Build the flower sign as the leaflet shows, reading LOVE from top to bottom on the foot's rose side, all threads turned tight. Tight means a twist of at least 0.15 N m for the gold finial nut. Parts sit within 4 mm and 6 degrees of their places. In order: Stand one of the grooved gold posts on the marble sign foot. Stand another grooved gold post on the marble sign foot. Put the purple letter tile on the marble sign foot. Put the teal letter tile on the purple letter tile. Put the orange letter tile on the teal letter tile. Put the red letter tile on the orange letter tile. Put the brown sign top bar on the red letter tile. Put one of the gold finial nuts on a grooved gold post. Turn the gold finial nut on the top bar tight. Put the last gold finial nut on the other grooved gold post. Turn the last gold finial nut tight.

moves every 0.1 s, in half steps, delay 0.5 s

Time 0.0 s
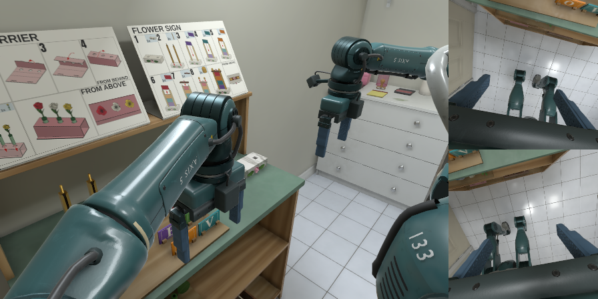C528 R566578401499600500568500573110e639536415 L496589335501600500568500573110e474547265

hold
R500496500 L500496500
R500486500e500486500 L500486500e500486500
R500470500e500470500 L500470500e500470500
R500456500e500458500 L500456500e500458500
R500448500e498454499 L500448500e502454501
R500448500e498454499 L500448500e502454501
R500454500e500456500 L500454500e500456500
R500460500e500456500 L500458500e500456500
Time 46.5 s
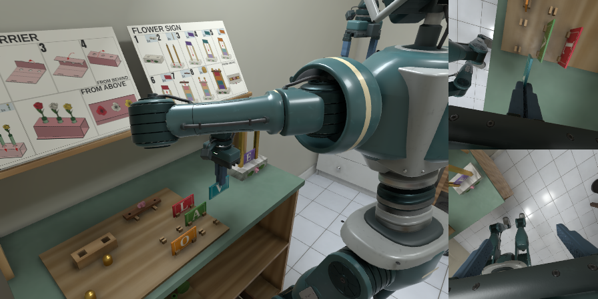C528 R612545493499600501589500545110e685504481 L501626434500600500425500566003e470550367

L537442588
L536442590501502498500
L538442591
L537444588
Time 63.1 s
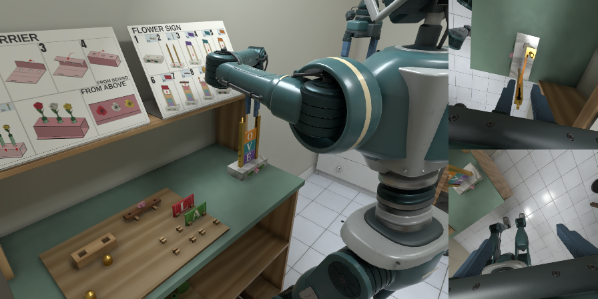C528 R612545493499600501589500545110e685504481 L528595504500600500427500568028e499539435

L438558423
L439562426498498499500
L439564426
L440562427
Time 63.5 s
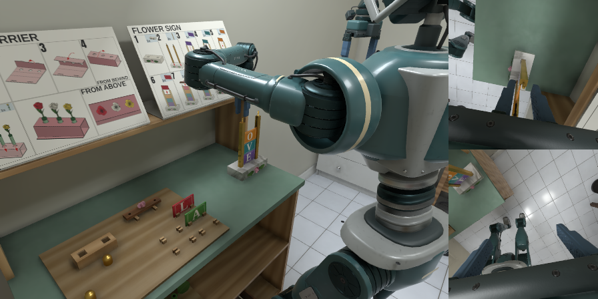C528 R612545493499600501589501545110e685504481 L516594490500600500427500568028e486538422

L440562427e477512423
L440562427
L439562426
L440560427
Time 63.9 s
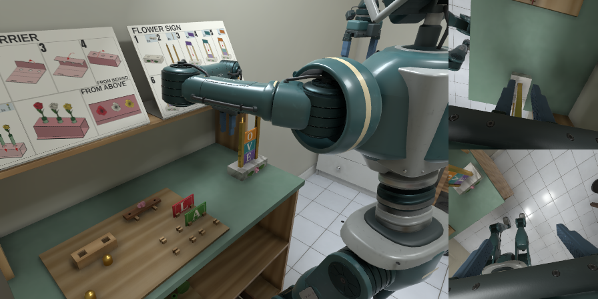C528 R612545493499600501589501545110e685504481 L503606474500600500427500568028e475544405

L439562426
L440562427
L443560431
L449556436
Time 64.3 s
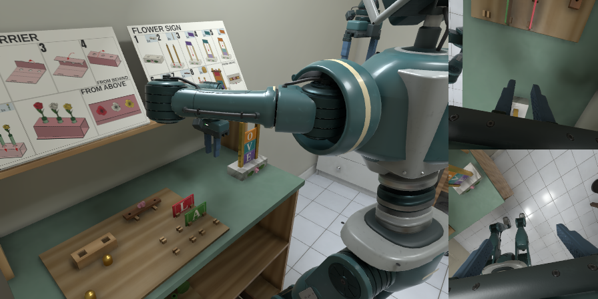C528 R612545493499600501589501545110e685505481 L490619459501600500426501567028e470548389

L465546457
L481536480
L496520495
L500508500
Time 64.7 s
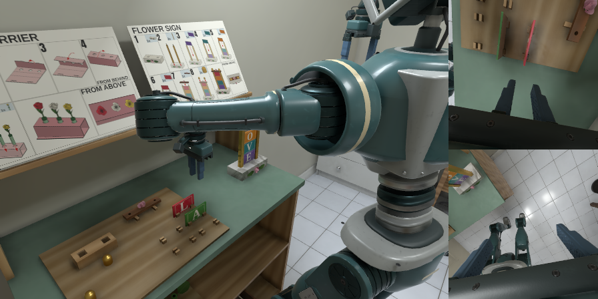C528 R612545493499600501589501545110e685504481 L478632444501600500426501567028e469551375

hold
hold
L500510500500498500500
L501520498
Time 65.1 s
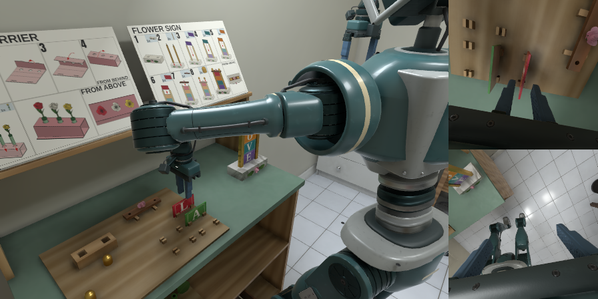C528 R612545493499600501589500545110e685504481 L470641435501600500426501567028e470553368

L501522498
L501520498
hold
hold
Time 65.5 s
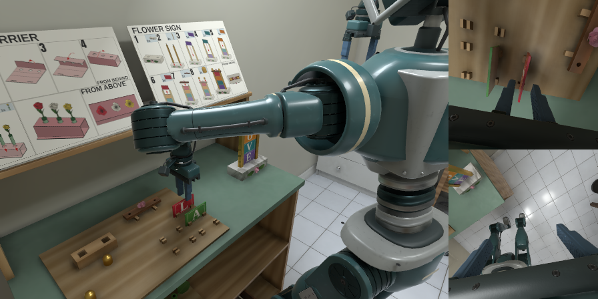C528 R612545493499600501589500545110e685504481 L470643435501600500426501567028e470553368

hold
L499500502500500500472
hold
L500500500
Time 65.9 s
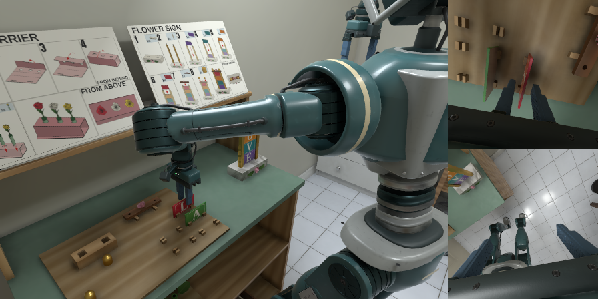C528 R612545493499600501589500545110e685504481 L470648434501600499426501567028e470555370

hold
hold
hold
hold
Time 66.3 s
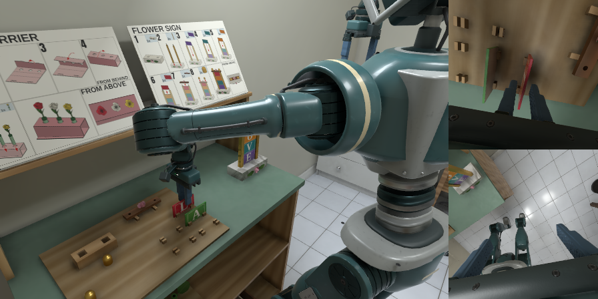C528 R612545493499600501589500545110e685504481 L470648434501600500425501567018e470555370

hold
L500482500e499486497
L502460501
L507432508
L515414518
L530410536
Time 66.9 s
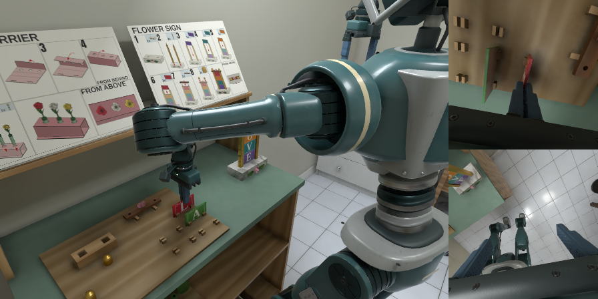C528 R612545493499600501589500545110e685504481 L470648434501600500426501567003e470555370

L542416552500500500500
L552422562
L558426568
L560430569
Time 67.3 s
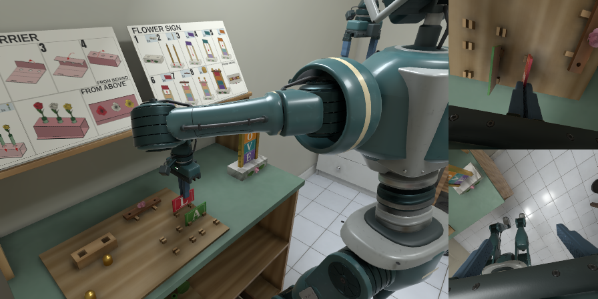C528 R612545493499600501589500545110e685504481 L470640435501600500425501567003e470552368

L560430569e503476571
L558430568e509470569
L557428569
L556430567
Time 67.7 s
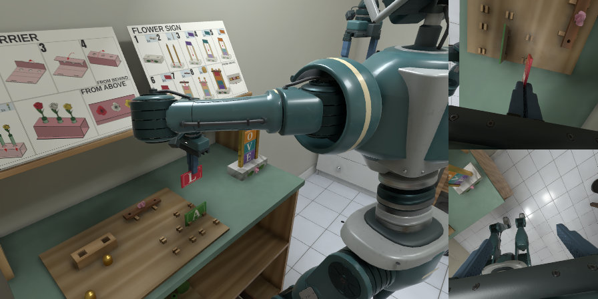C528 R612545493499600501589500545110e685504481 L477624443501600500426500567003e469548372

L558430568
L560434569500502500500
L561438571
L565446576
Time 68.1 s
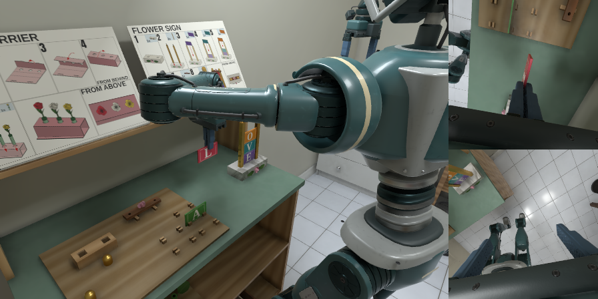C528 R612545493499600501589500545110e685504481 L491607458501600500426501567003e470544387

L568456578
L571468582
L573480583
L569490581503502499500
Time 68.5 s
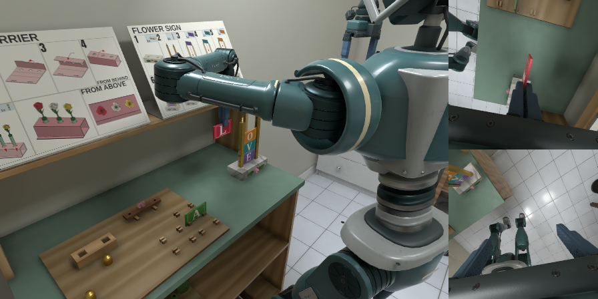C528 R612545493499600501589500545110e685504481 L501594470500600499426501567003e475538403

L561498571
L541514546
L517526519
L501522505500500500500
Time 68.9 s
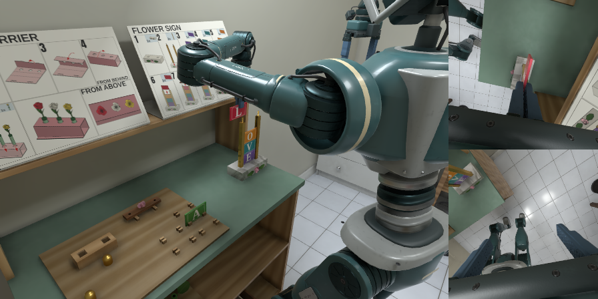C528 R612545493499600501589500545110e685504481 L517583488500600499426501568003e486534421

hold
L500502500
hold
hold
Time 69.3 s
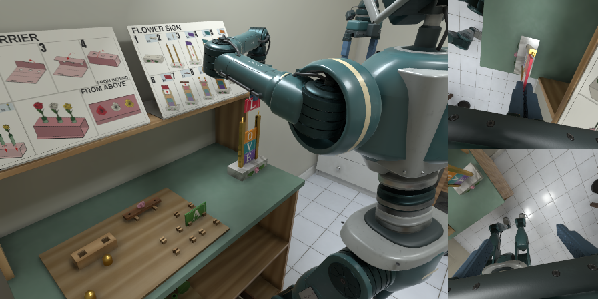C528 R612545493499600501589500545110e685504481 L529582502501600499427501568003e499533434

hold
L498500499
hold
hold
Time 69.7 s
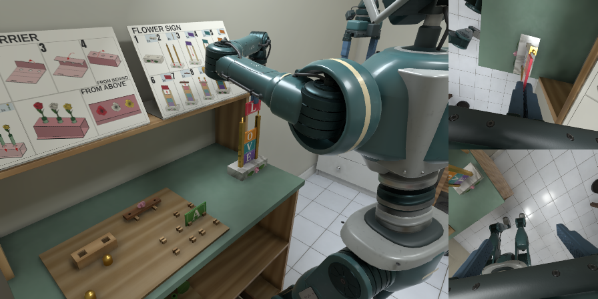C528 R612545493499600501589500545110e685504481 L530585503501600499427501568003e499535435

hold
L502506501498500503500
L500512504494500506500
L495518509494500506500
L490520510495500504500
L493520508
L499520506
